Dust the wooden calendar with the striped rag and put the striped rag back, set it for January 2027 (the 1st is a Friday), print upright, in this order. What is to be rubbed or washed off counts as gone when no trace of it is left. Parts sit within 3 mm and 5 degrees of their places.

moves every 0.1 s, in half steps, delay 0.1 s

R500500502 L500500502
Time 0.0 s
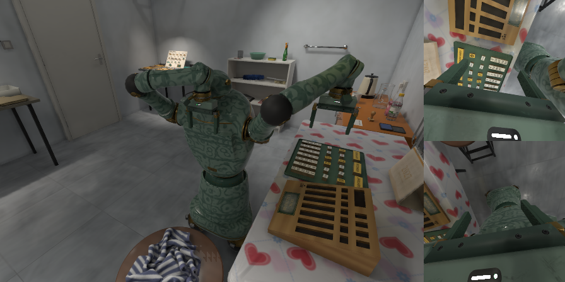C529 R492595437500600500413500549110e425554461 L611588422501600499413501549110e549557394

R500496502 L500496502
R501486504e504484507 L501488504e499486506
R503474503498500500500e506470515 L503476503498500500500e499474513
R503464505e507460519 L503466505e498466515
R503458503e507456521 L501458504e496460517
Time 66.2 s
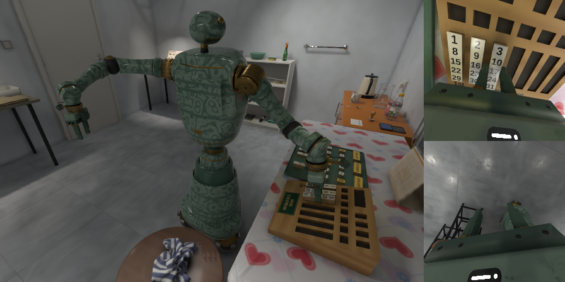C529 R342619474499600500499500600056e367545540 L600644391522597488450500413024e596609467

L502508500
L502504500
L502502500
hold
hold
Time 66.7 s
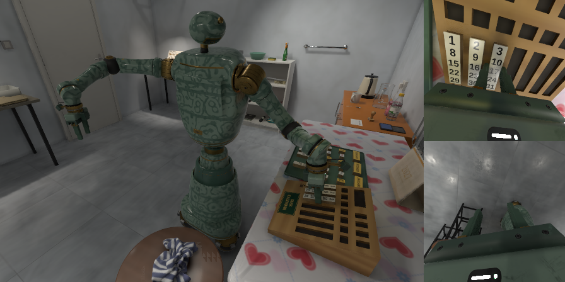C529 R342619474499600500499500600056e367545540 L601645391522597488450500413024e596610467

L500500500500500500510
L500500500500500502504
hold
hold
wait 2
L497482505
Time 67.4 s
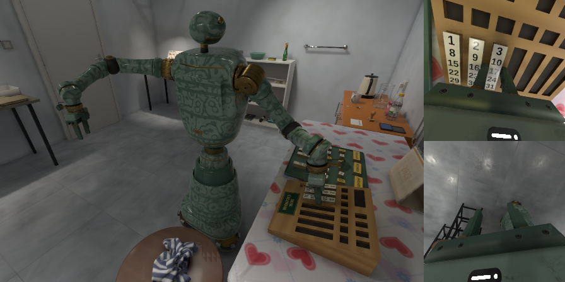C529 R342619474499600500499500600056e367545540 L601646390521597488450500413028e596610467

L495464512
L503458536500500502500
L513464563501500504500e515488552
L528482588504500507500e503496578
L539502602506500507500e488504592
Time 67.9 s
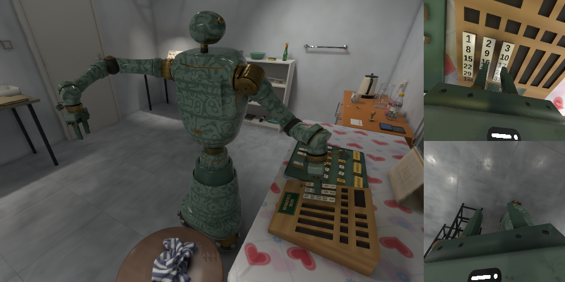C529 R342619474499600500499500600056e367545540 L602638398520597488450499413028e599607473

L545512608506500507500e477504598
L545512608506500507500e470502594
L545510608506500507500e464500589
L545508608505500505503e460496582
L545508608505498505500e459494576
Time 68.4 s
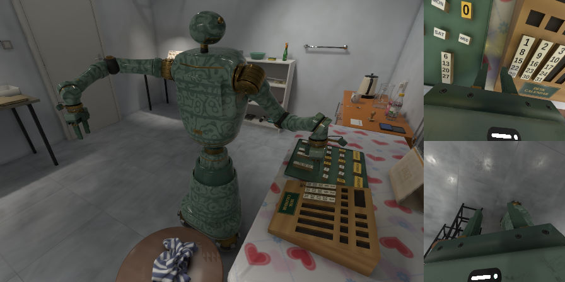C529 R342619474499600500499500600056e367545540 L613639426513599491450499414028e592608498

L545508606503498505500e460492565
L545508608503500505500e461490559
L545506606505500505503e463490550
L545504606505500505500e467488543
L544504604503500505500e472488538
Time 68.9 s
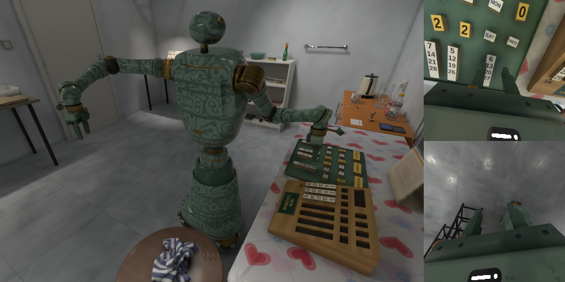C529 R342618474499600500499500600056e367545540 L625641455508600494450499413034e581606515

L544506604503500503500e477488532
L545506606505500503504e482488527
L545504608505500505500e489486521
L545504606503498505500e496486516
L545506606503498503500e502488510
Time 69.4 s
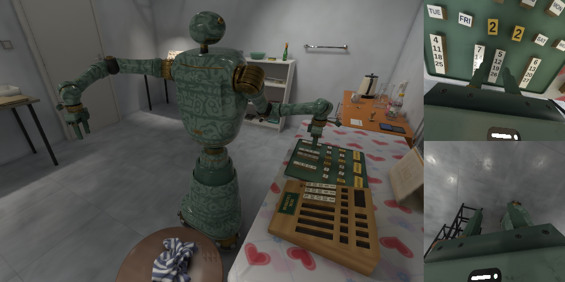C529 R342619474499600500499500600056e367545540 L637642483504600497450499414038e575602523

L544506604503500503503e508486508
L544508603505500503500e516486504
L542512595505500503500e520488499
L528522563e515498492
L513530530e505508488
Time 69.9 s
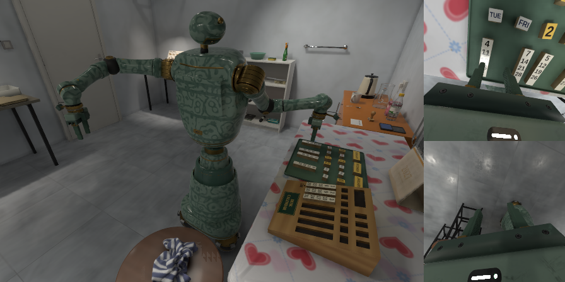C529 R342619474499600500499500600056e366545540 L648644511499600499450498413041e578599525

L506524507502500500500e501510489
L502512500
hold
L500502500
hold
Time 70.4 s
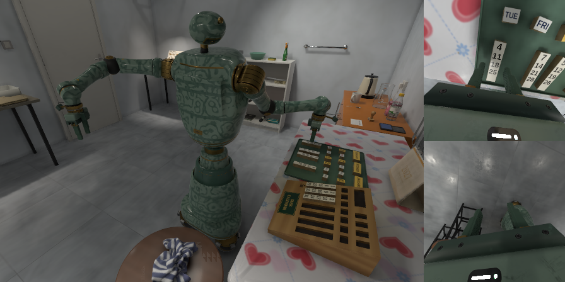C529 R342619474499600500499500600056e367545540 L650649515499600499450499413041e579600523

hold
hold
L501514498
L501528498
L501532498
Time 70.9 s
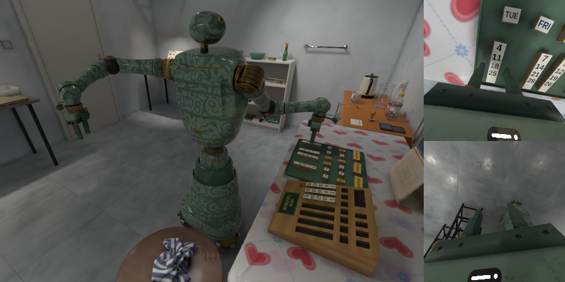C529 R342619474499600500499500600056e367545540 L650651515499600499450499413041e579600523

L500528498
L500518500
hold
hold
L500500500500502500476
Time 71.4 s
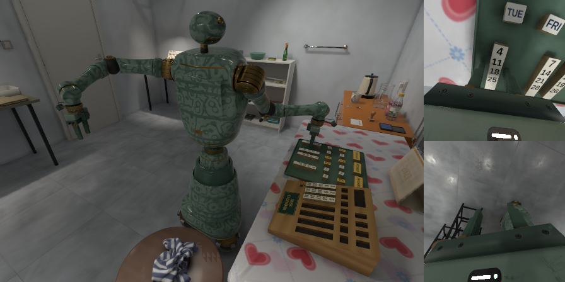C529 R342619474499600500499500600056e367545540 L650656515499600500450499413041e578602521

hold
hold
hold
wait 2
L500482500500500500490
L499464496
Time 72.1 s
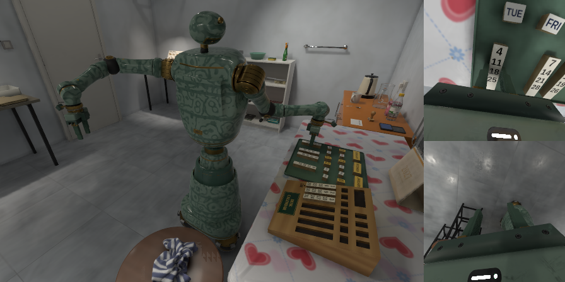C529 R342619474499600500499500600056e367545540 L650656514499600500450499414024e578602521

L490446478e497490511
L480442451500498498500
L467458424497498497500
L458478403495500495500e482510502
L454488396495500495500e486516493
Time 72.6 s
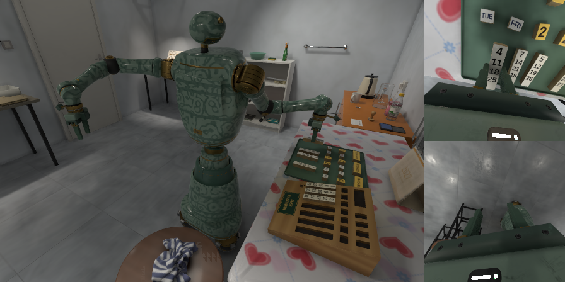C529 R342619474499600500499500600056e367545540 L645644502502600499450500413024e576600525

L455492394495500497500e493516489
L455492394497500495500e501514485
L453490394495500495500e506512482
L453490394495500495500e511512479
L455490394495500495500e520512474
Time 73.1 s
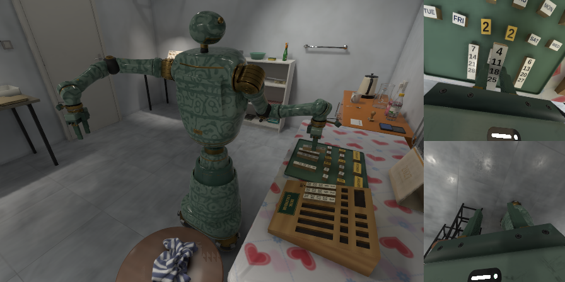C529 R342618474499600500499500600056e367545540 L632641474507600496450500413024e575604522

L455490392495500495500e527510469
L453490394495500495500e532510461
L454490396495500495500e534510455
L455490394495500495500e540508447
L455490394494502493500e542506438
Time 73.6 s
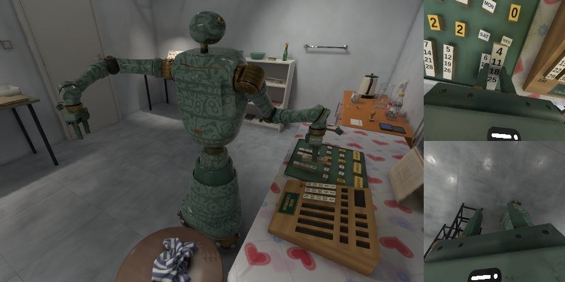C529 R342618474499600500499500600056e367545540 L620639446512599493451500413024e582607512

L455490394494502493500e543506432
L456490396497500495500e545502425
L454492396497500497500e544498413
L456492397497500497500e537496408
L456492396495500497500e531494402
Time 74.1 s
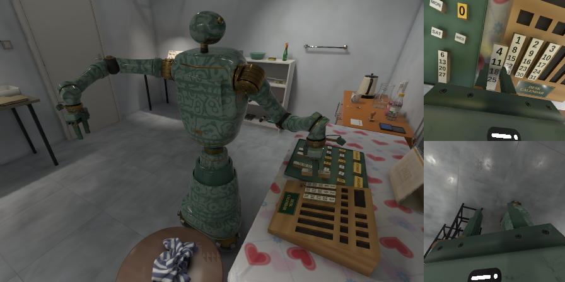C529 R342619474499600500499500600056e367545540 L608637417518598490450500413024e594608493

L456492396e523492400
L456494396495500497500e514492398
L459498399e500494401
L463504406497500497500e490498410
L478516435e482506443
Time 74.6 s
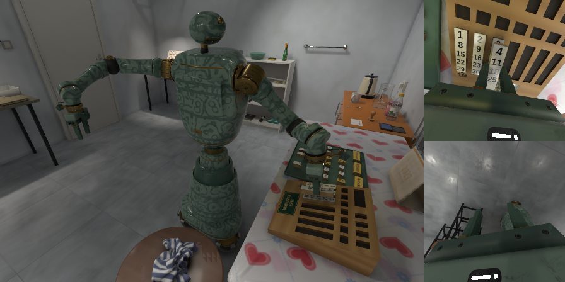C529 R342618474499600500499500600056e367545540 L596636389521597488450500413024e600605465

L495528470e481516482
L503526489
L505516497
L502508500
L500504502
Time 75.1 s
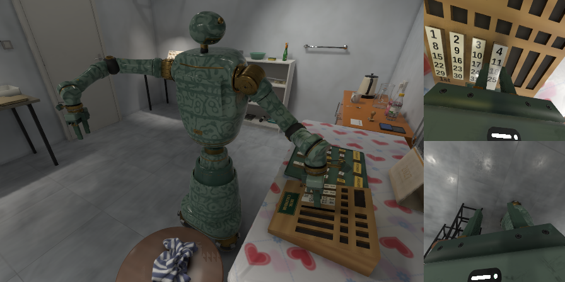C529 R342619474499600500499500600056e367545540 L595641382522597487450500413024e596607457

L500502502
hold
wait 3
L502502500
L502504500500502502500
L500508500
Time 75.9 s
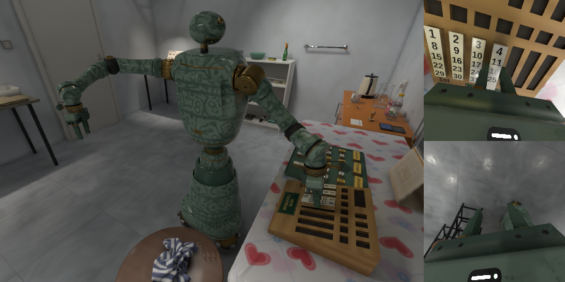C529 R342619474499600500499500600056e367545540 L595642382522597487450500413024e596608458

L502510501
L502510501
L504508499
L502508500
L502506500
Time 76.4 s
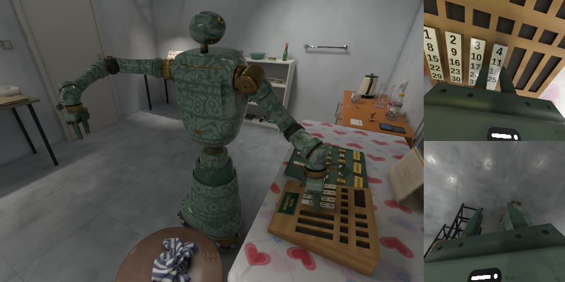C529 R342619474499600500499500600056e367545540 L596645382521597487450500414024e595608458

hold
hold
hold
L500500500500500500510
L500500500500500500504
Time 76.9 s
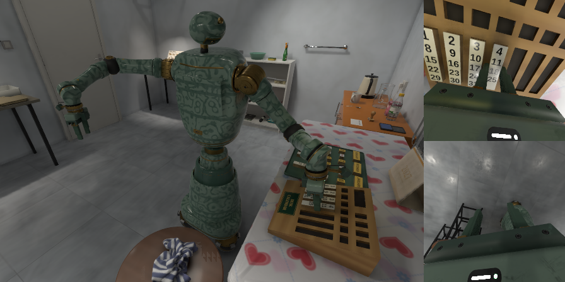C529 R342619474499600500499500600056e367545540 L596646382521597487450500414026e595609458

hold
hold
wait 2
L497482503
L494466510
L500458533500500502500
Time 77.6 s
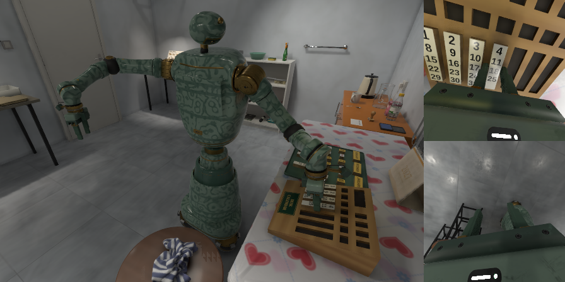C529 R342619474499600500499500600056e367545540 L596644382521597487450500414028e596608458

L510462559503500503500
L525480584503500505500e514498573
L534500597504500507500e496510592
L540512603506502507500e486512600
L540514605505502505500e479508600
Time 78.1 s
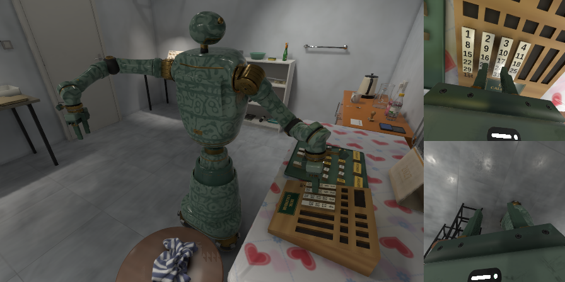C529 R342619474499600500499500600056e367545540 L600637399517598489449499414028e599607473

L541512607505500505500e473506599
L540510605505500505503e468502594
L541510607506502507500e464498589
L541510607506502507500e463494583
L540508605506500507500e462490573
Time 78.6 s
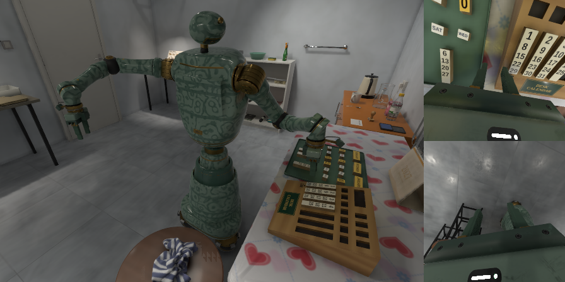C529 R342619474499600500499500600056e367545540 L610640427511599492448499415031e591609499

L542508605506500507505e462488565
L542508605506502507500e465486558
L539508602506502507500e467486551
L540506603506502507500e470486545
L540506605506500507505e472486538
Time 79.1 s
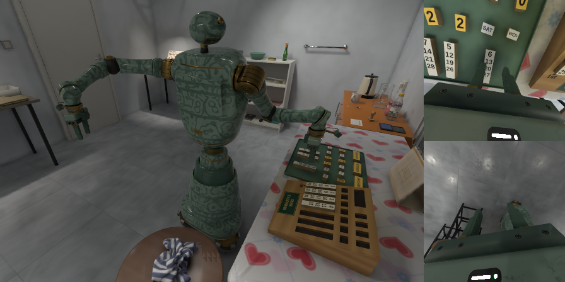C529 R342619474499600500499500600056e367545540 L621642455505600496447499415036e580606516

L539510600506500507500e478488528
L537514590506502507500e482492521
L523524558e484506504
L511530528e484518492
L504522507
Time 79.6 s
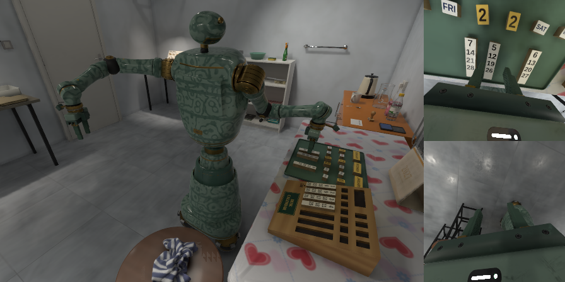C529 R342619474499600500499500600056e367545540 L630646479499600499446499416041e574604522

L500512500
hold
hold
hold
hold
hold
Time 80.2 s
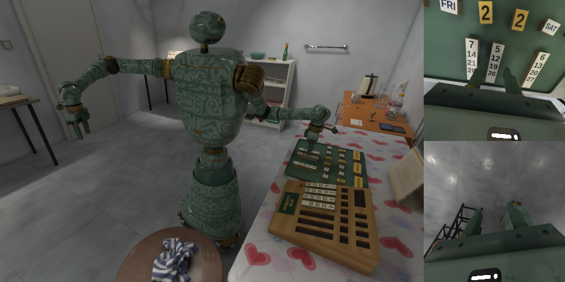C529 R342619474499600500499500600056e367545540 L631649480499600500446499416041e573606521

L499512502500498500500
L497526503
L497532503
L499528502
L499518502
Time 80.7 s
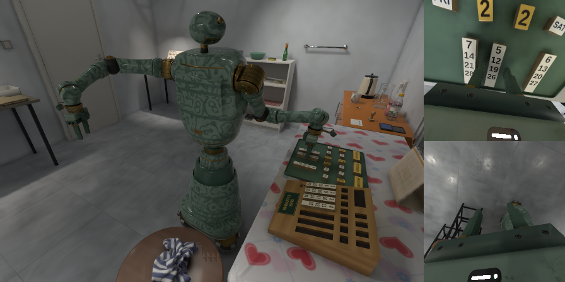C529 R342619474499600500499500600056e367545540 L630654480499600500446499416041e571608519

L500506500
hold
hold
L500500500500500500476
hold
hold
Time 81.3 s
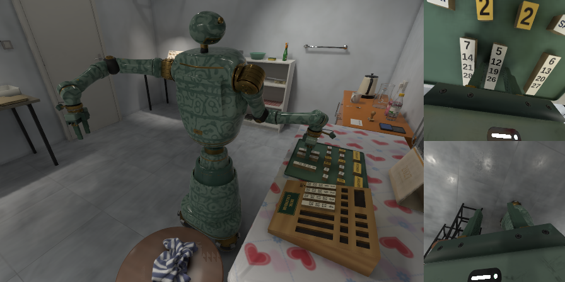C529 R342619474499600500499500600056e367545540 L630656480499600500446499416027e570609519

hold
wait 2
L500484502500500500490e505496503
L500464498e511486510
L493446479500500498500e520476516
L483438457497500497500e527472516
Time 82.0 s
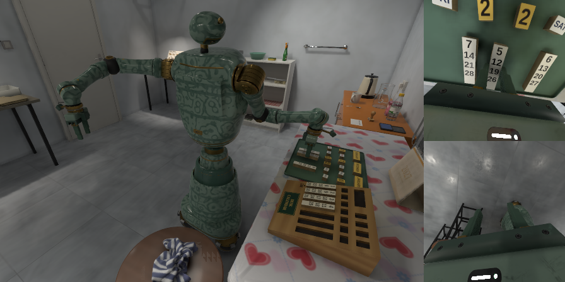C529 R342619474499600500499500600056e367545540 L630652480499600500446499416024e571608520

L472454429495498495500e527484502
L464474406494498493500e525500484
L460484397494498491500e525510469
L460486395494498491500e528514462
L460486397494498491500e532514455
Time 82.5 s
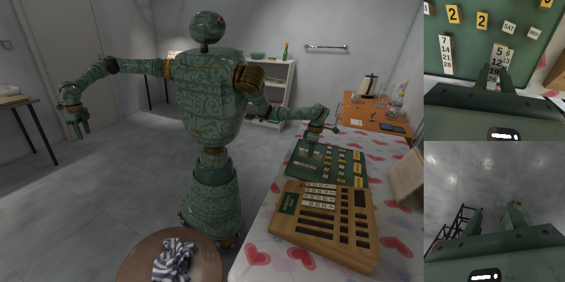C529 R342618474499600500499500600056e367545540 L622642460506600497448500415024e577606518

L460486397492500492500e537512450
L460488397492500492500e538512443
L461488398494498491500e540510435
L461488398494498493500e541506424
L458488397495500495500e543502415
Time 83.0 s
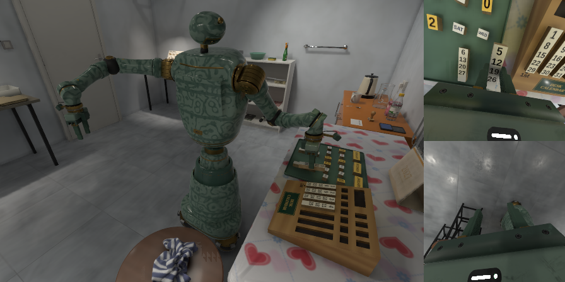C529 R342619474499600500499500600056e367545540 L611639433514599492449500414024e588609503

L458490397495500495500e540498410
L460490397
L460492397497500497500e548470402
L458492397497500497500
L458492397496500499500
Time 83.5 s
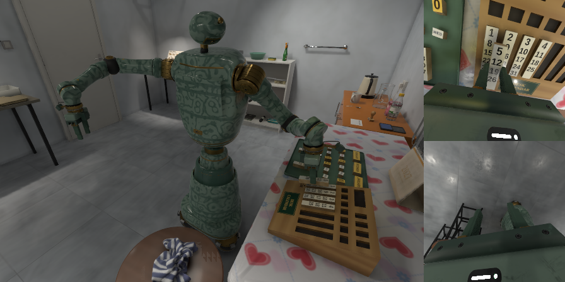C529 R342619474499600500499500600056e367545540 L600637405519598490449500414024e600606479

L461494398496500499500e499488397
L463498402496500499500e486492402
L467504407496500499500e480492412
L483516438498500499500e479502448
L497526472
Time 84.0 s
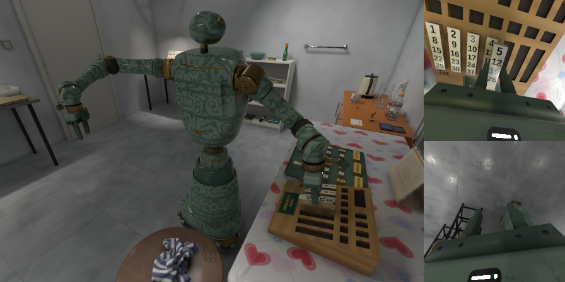C529 R342619474499600500499500600056e367545540 L590636378521597488450500413024e600601451

L502526491
L503518497
hold
L500504502
hold
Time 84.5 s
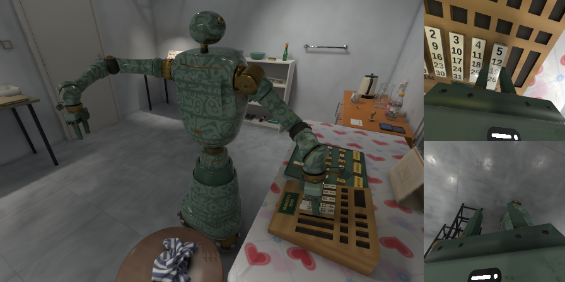C529 R342619474499600500499500600056e367545540 L590642374521597487450500413024e598603449

hold
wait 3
L500500500
L502504500
L502506500500500502500
L502508500
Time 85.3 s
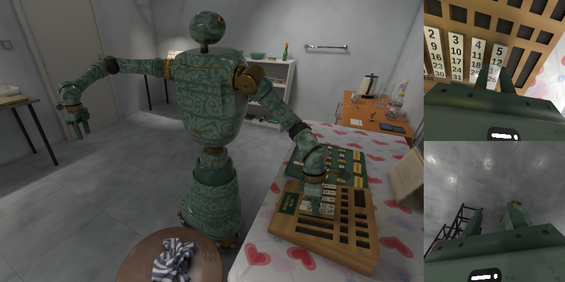C529 R342619474499600500499500600056e367545540 L590643374521597487450500413024e597603449

L502508500
L504510499
L504508499
L502504500
L500502500
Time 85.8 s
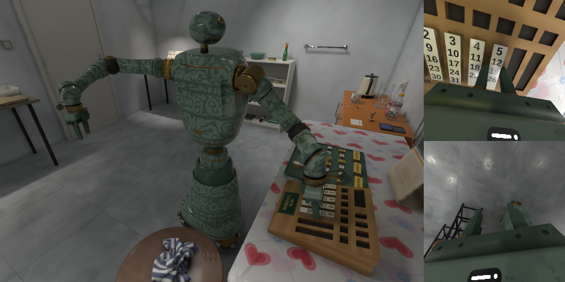C529 R342619474499600500499500600056e367545540 L591645373521597487450499413024e597604450

hold
hold
hold
L500500502500500500510
L500500502500500500504
hold
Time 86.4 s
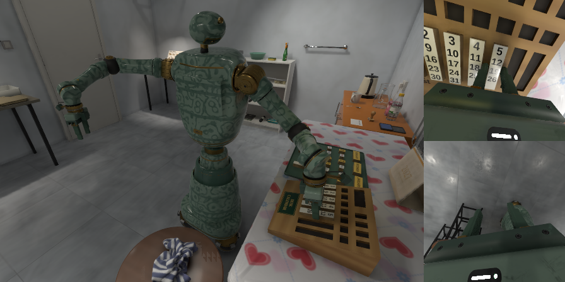C529 R342619474499600500499500600056e367545540 L591645373521597487450499414034e597604450

L502498500
hold
hold
hold
L497484503
L494468510
